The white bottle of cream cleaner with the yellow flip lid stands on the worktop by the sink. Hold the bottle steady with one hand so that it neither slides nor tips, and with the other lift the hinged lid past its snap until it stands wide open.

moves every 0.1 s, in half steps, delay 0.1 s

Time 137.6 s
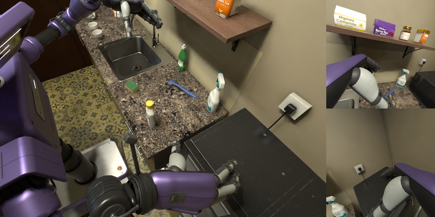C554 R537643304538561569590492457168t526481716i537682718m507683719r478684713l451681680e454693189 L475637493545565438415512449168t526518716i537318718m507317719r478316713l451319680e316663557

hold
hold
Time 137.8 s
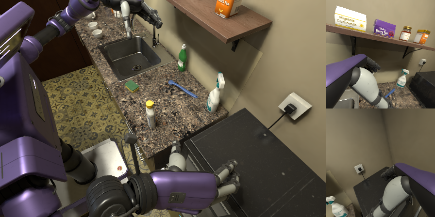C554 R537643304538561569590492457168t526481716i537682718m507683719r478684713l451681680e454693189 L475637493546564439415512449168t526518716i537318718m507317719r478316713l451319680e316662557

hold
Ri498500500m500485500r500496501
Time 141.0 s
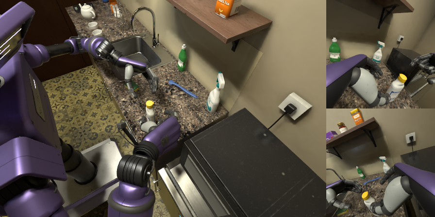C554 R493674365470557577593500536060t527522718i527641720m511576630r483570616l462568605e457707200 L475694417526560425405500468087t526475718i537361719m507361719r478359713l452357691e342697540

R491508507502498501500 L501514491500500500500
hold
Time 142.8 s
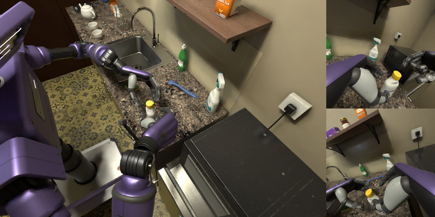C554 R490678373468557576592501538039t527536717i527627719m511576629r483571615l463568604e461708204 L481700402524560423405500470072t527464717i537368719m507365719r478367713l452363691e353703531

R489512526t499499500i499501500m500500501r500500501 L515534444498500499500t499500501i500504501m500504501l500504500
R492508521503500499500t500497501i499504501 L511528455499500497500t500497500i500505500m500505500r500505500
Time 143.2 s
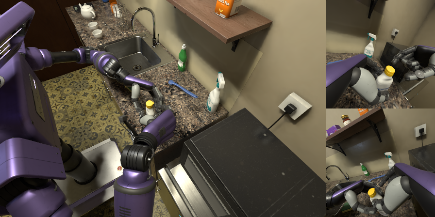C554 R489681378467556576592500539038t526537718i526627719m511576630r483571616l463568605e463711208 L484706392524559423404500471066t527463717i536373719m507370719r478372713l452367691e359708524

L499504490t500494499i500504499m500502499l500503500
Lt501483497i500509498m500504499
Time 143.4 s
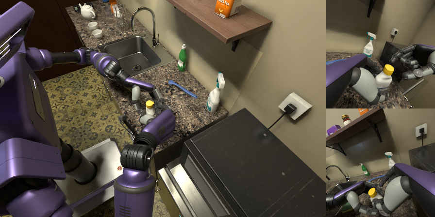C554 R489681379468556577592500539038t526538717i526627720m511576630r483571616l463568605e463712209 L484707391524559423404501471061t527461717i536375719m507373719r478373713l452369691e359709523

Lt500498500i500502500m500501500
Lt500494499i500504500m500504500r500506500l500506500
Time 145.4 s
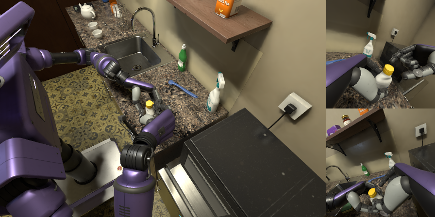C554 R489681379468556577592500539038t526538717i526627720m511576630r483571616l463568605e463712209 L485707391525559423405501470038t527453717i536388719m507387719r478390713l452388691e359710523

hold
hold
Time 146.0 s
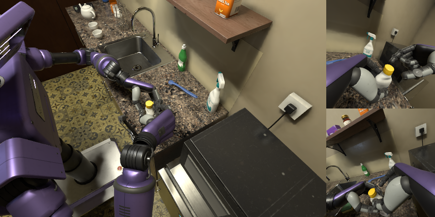C554 R489681379468556577592500539038t526538717i526627720m511576630r483571616l463568605e463712209 L484707391525559423405501470038t527453717i536388719m507388719r478390713l452388691e359710523

hold
R493504508t500504500i500498500
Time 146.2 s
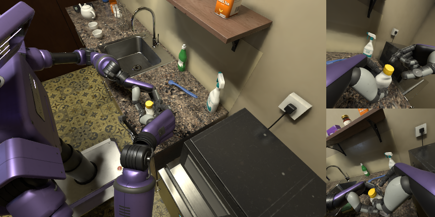C554 R489681379468556577592500539038t526538717i526627720m511576630r483571616l463568605e463712209 L484707391525559423405501470038t527453717i536388719m507388719r478390713l452388691e359710523

R486510520t500510499i500492499m500500497r500500497l500500497
R482514531t500504500i500497500m500501500r500500499l500500499
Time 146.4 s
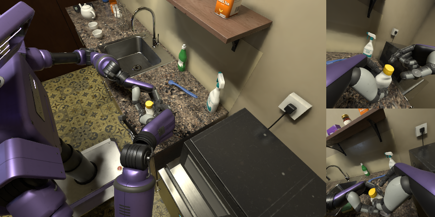C554 R488682381468556577592500539033t526541717i527625719m511576629r483571615l463568604e464713211 L484707391525559423405501470038t527453717i536388719m507388719r478390713l452388691e359710523

R482514534t501513498i501487498m500500497r500500497l500501497
R486510527t500500501i500498501m500500502r500500502l501500502 Lt501467490
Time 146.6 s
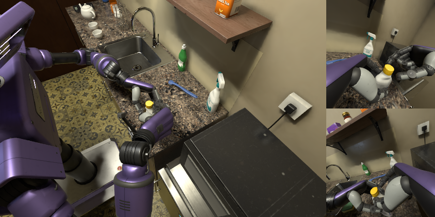C554 R486684385468556577592500539027t527545717i527621719m511576628r483570614l462569603e465716215 L484707391525559423405501470038t527453717i536388719m507388719r478390713l452388691e359710523

R491506515t500507499i500493499m500499500r500500501l501500500
Rt501515497i501485497m500500496r500501497l501500497
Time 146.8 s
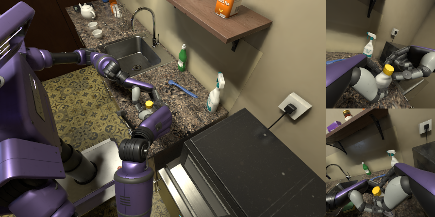C554 R485685387468556577592500539023t527548717i527619719m511576629r483570615l463568604e466717217 L484707391525559423405501470038t527453717i536388719m507388719r478390713l452388691e359710523

Rt500497501i499500500m500501501r500500501l500500501
Ri499505501
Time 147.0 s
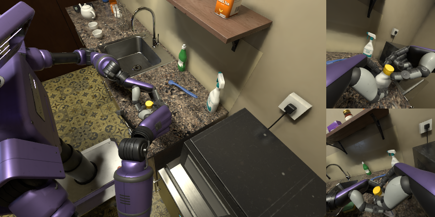C554 R485685387468556577592500539016t527552716i527614718m511576625r483571612l463569601e466717217 L484707390525559423405501470038t527453717i536389719m507388719r478390713l452388691e359710523

R498498499t500499500i500499500r500500503l500500503
Rt501518496i502482496m500500497r500501496l501501497
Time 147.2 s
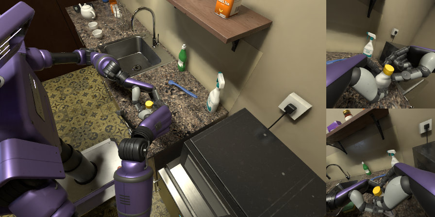C554 R485685387468556577592500539024t526547718i527618719m511576629r483570616l462568604e466717217 L484707391524559423405501470038t527453717i536389719m507388719r478390713l452388691e359710523

Rt502533491i504468491m500499494r500500495l501501495
Rt499499501i499501501m500500502r500500501l501500501
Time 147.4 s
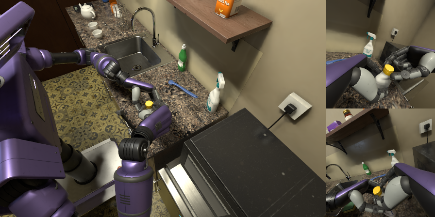C554 R485685387468556577592500539014t527553716i527612718m511576626r483571612l463569601e466717217 L484707391524559423405501470038t527453717i536389719m507388719r478390713l452388691e359710523

Rt500511497i501489497m500500501r499500500l500499500
Rt502524493i504476493m500501496r499501496l500501497
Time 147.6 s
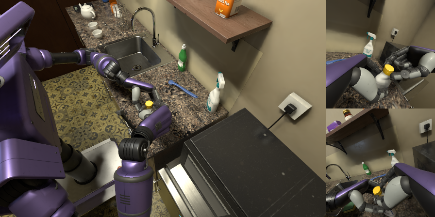C554 R485685387468555577592500539016t527552717i527613719m511576628r483571614l463569603e466717217 L484707391525559423405501470038t527453717i536389719m507388719r478390713l452388691e359710523

Rt503533489i505468489m500500494r500500495l501501496
R498496499502496492500m500500494r500501495l501501496
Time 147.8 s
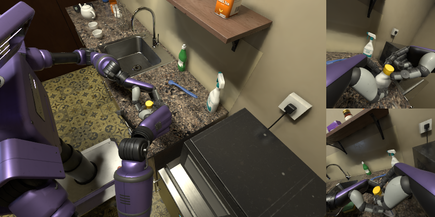C554 R485685387468556577592500539014t527554716i527612719m512577623r483571609l463570599e466717217 L484707391525559423405501470038t527453717i536389719m507388719r478390713l452388691e359710523

R498492499505492487500t503533489i505468489m500500495r500501495l501501496 Lt500467490m501510496
R498490499506490485500t502532490m500500495l501501496
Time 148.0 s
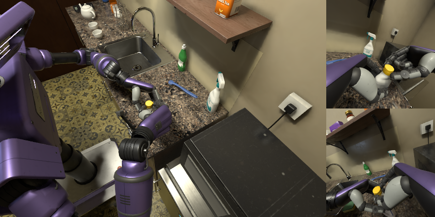C554 R485685387468556576591495542014t528554716i527612718m512577620r483571607l463570597e465717216 L484707391525559423405501470038t527453717i536389719m507388719r478390713l452388691e359710523

R498490496508488484500t501529491i505471491m500500495r500501495l501501496
R498488492509486485500t499523493i504478493m500500495r500501495l500501496
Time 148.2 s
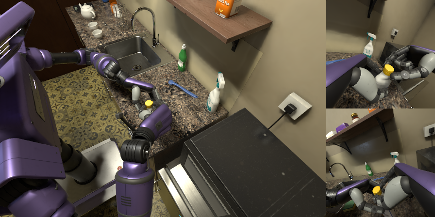C554 R485685387467557576588490546014t530554717i527611718m512576617r483572604l463571594e464717214 L484707391525559423405501470038t526453717i536389719m507388719r478390713l452388691e359710523

R497486486509486485500t498515496i502486496r500501497l500501498
R495482485509488489500t499505499i501495499m500500501r500500501l500500501
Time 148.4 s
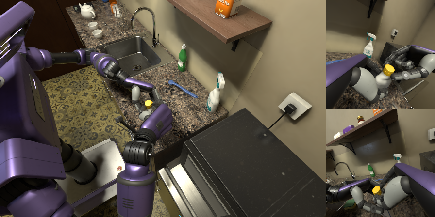C554 R485684386466557575585484551014t529554717i527611719m512577614r483572601l462572592e462716211 L484706391525559423405502470038t526453717i536390719m508388718r478391712l452388691e359710523

R489480487507490492500t500499500i500501500m500500504r500499503l500499503
R482482487505490496500t502496500i500502500
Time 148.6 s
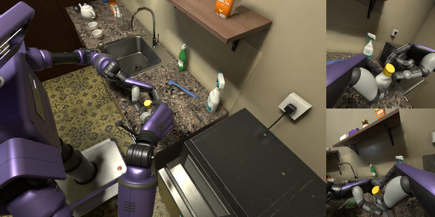C554 R484682385464556575582480554010t528557716i527610718m512576615r483572603l462571594e461715209 L484707390525559423405501470038t526453717i536390719m508388719r478390713l452388691e359710523

R478486487502490497500t501496501i499502500
R478488487502488497500t500496500i500502500r500500501l501500501
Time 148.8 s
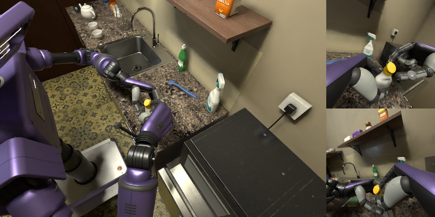C554 R482681384463556574580479557016t529552717i527613719m512577617r483571604l462571595e460713207 L484707391525559423405501470038t526453717i536389719m508388719r478390713l452388691e359710523

R475488487504486498500t500492500i500506500m500500503r500500503l501499502
R475488487504486498500t499492501i500507501m499498506r499501505l501498504
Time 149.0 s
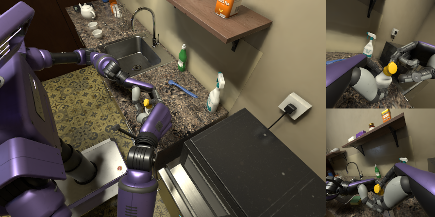C554 R479679383460556572576477561019t529550717i527615719m512577618r483571605l462571595e460712206 L484707391524559423405501470038t526453717i536389719m508388719r478390713l452388691e359710523

R475488487504488498500t498493501i499506501m499498507r499501506l501498507
R475492487502488497500m499498506r499501505l501499506
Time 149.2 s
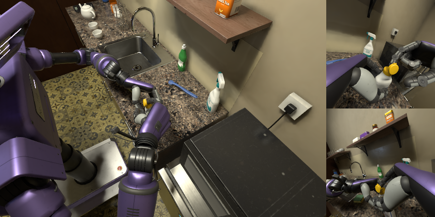C554 R476678381457556571573475564027t528544717i527620719m511575623r483572609l463569599e459712205 L484707391524559423405501470038t526453717i536389719m508388719r478390713l452388691e359710523

R475496487502486497500i500502500m500500504r500500504l500500503
R477500488502486497500m500501504r500499503l500500502
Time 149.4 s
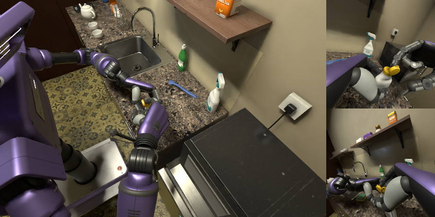C554 R473678380455556569569473567028t527543718i526622720m511574626r482572612l463569602e459711204 L484707391524559423405501470038t526453717i536389719m508388719r478390713l452388691e359710523

R480502490504488498500l500500502
R485504491503492499500t499500500m499501503r500499502
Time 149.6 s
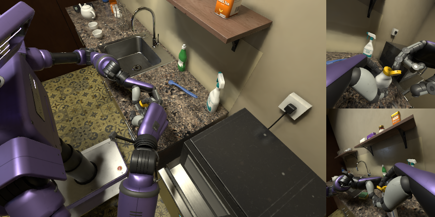C554 R471678379453556568566471570029t527543718i527623720m511575628r483571614l462569603e457712204 L484707391524559423405501470038t526453717i536389719m508388719r478390713l452388691e359710523

R486504492502494501500t499498500i499501500m499501502
R490496494500496500500
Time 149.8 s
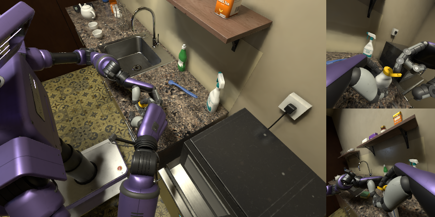C554 R470679378451556567564471571030t526543718i527623720m511575629r483571615l462569604e456713203 L484707391524559423405501470038t526453717i536389719m508388719r478390713l452388691e359710523

R496484495t500496500i500503500m500501501r500500501
R501472487500498500500i500501500
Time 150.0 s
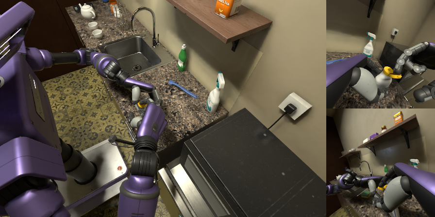C554 R469677378451556567564471571033t526541718i526625720m511576630r483571615l462569604e457713203 L484707391524559423405501470038t526453717i536389719m508388719r478390713l452388691e359710523

R503468479
R501478482
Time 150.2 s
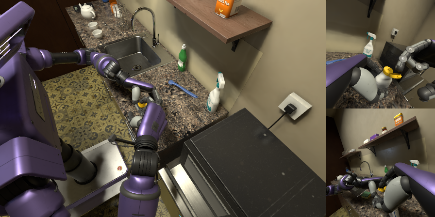C554 R470674376451556567564471571035t526539718i527625720m511576630r483571616l462569604e457711203 L484707391524559423405501470038t526453717i536389719m508388719r478390713l452388691e359710523

R500492493
hold
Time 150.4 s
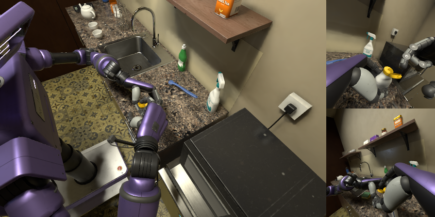C554 R470673375451556567564471571035t526539718i527625720m511576630r483571616l462569604e458710202 L484707391525559423405501470038t526453717i536389719m508388719r478390713l452388691e359710523

hold
R501492491t500496500i500503500 Lt500475493i500514496m500507497r501504499
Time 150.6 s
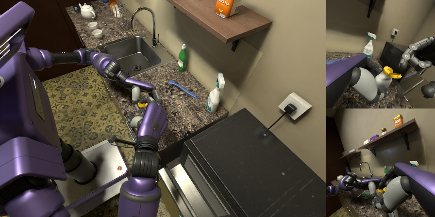C554 R470673375450556567563471572035t526539718i527625720m511576630r483571616l462569604e458710202 L484707391524559423405501470038t526453717i536389719m508388719r478390713l452388691e359710523

R505484484t500488500i500512500 L496498500t500491498i500505499m500502499r500501500
R511474474t500483500i500517500 Lt500501500i500499500m500499500r500499500l500499500
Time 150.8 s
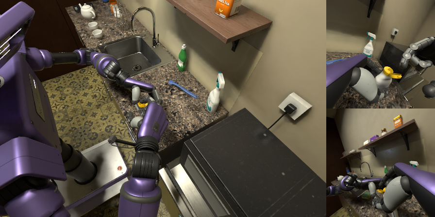C554 R471672374450555567564471571042t526535718i527629720m511576630r483571616l462569604e457710202 L484707391524559423405501470039t526454717i537389719m507387719r478390713l452388691e359710523

R514468464t500486500 Lt500502500i500498500m500498500r500498500l500497500
R519462460 Lt500503500i500497500m500497500r500497500l500496500
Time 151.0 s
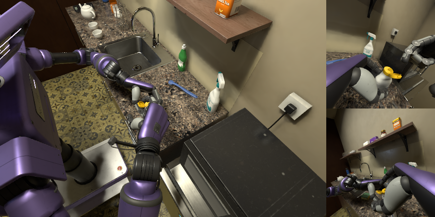C554 R473669371451555567564470571059t526523718i527641720m511576630r483571616l462569604e457708200 L484707391525559423405501470043t526456717i537387719m507386719r478389713l452387691e359710523

R520460458 Lt500504500i500496500m500496500r500496500l500495500
R520458458 L495496504t500511500i500485500m500487500r500485500l500483500
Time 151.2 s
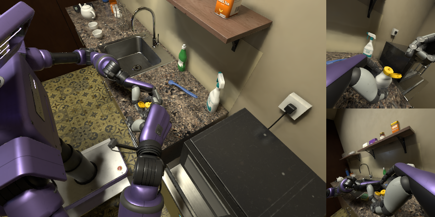C554 R476664366451555568564470571062t526521718i527643720m511576630r483571616l462569604e456707199 L484707391524559423405501470047t526457717i537385719m507384719r478387713l452384691e359710523

R518460457 L493490512t500517500i500477499m500480500r500479500l501479500
R518462462 L489482526t500513500i500479500m500482500r500479500l500479500
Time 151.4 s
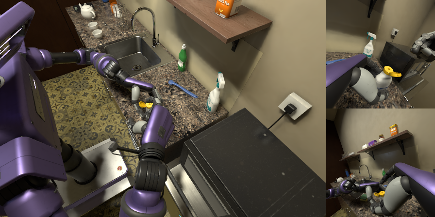C554 R478660362451555568564470571062t526521718i527643720m511576630r483571616l462569604e456706198 L484706392525559423405501470067t526466717i537372719m507373719r478374713l452371692e358709524

R515466467 L486478538i500490500l500488499
R510474476 L483470553
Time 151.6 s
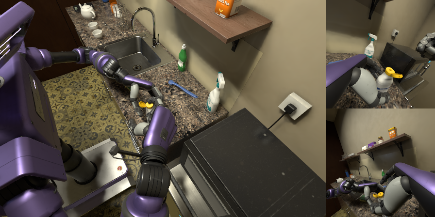C554 R480656358451555567564470571062t526521718i527643720m511576630r483571616l462569604e456705197 L482704396525559423405501470084t526473717i537362719m507363719r478363713l452360691e355707527

R505484484 L478462564i500501500
R501492491 L474456571
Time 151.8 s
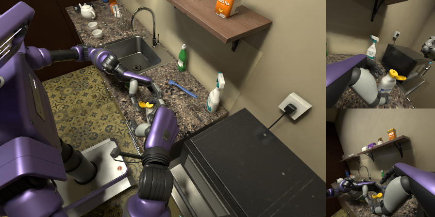C554 R481655357451555567564471571062t526521718i527643720m511576630r483571616l462569604e457704197 L480700403525558423405501470084t526473717i537362719m507363719r478362713l452359691e351704532

L475456573
L478458568
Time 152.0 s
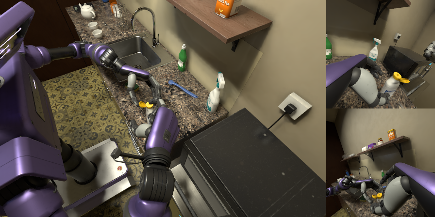C554 R481655356451555567564471571062t526521718i527643720m511576630r483571616l462569604e457704198 L478696411525558423405501470084t526473717i537362719m507363719r478362713l452359691e345699537

L480462560
L486472543
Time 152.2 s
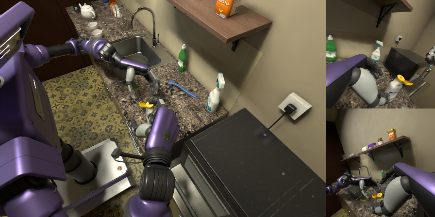C554 R481655357450555567563471572062t526521718i527643720m511576630r483571616l462569604e457704198 L476692418525558423405501470084t526473717i537362719m507363719r478362713l452359691e341696541

L489482526
L494492510
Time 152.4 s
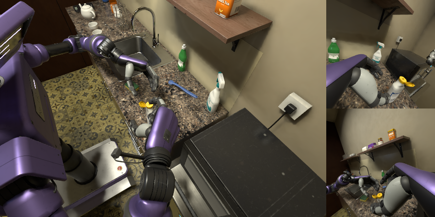C554 R481655357450556567563471572062t526521718i527643720m511576630r483571616l462569604e457704198 L475690421525559423405501470084t526473717i537362719m507363719r478362713l452359691e338694543

L497496501500502500500
hold
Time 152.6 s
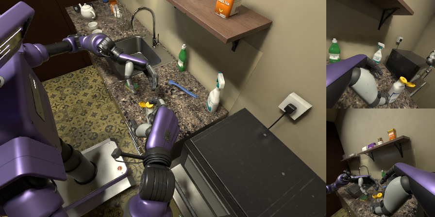C554 R481655356450556567563471572062t526521718i527643720m511576630r483571616l462569604e457704198 L474689422524559423404501471084t526473717i537362719m507363719r478362713l452359691e338693543

hold
hold
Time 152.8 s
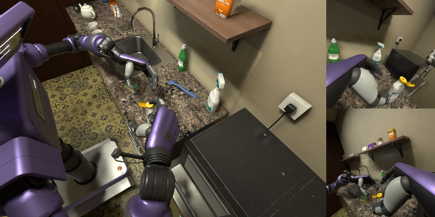C554 R481655356450556567563471572062t526521718i527643720m511576630r483571616l462569604e457704198 L475690422524559423404501471084t526473717i537362719m507363719r478362713l452359691e338693543

hold
hold
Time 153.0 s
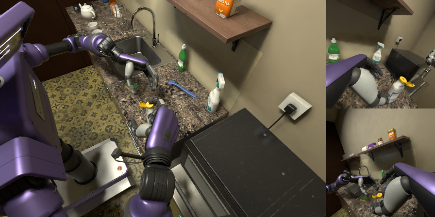C554 R481655356450556567563471572062t526521718i527643720m511576630r483571616l462569604e457704198 L474689422524559423404501471084t526473717i537362719m507363719r478362713l452359691e338693543

hold
hold
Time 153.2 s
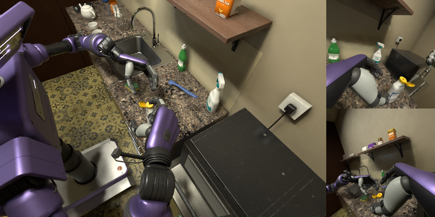C554 R481655356450556567563471572062t526521718i527643720m511576630r483571616l462569604e457704198 L475690422524559423404501471084t526473717i537362719m507363719r478362713l452359691e338693543

hold
hold
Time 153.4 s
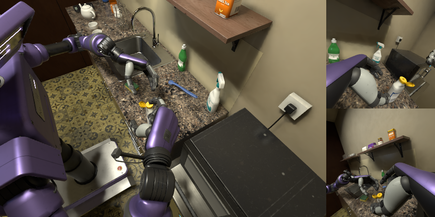C554 R481655356450556567563471572062t526521718i527643720m511576630r483571616l462569604e457704198 L475690422524559423404501471084t526473717i537362719m507363719r478362713l452359691e338693543

hold
hold
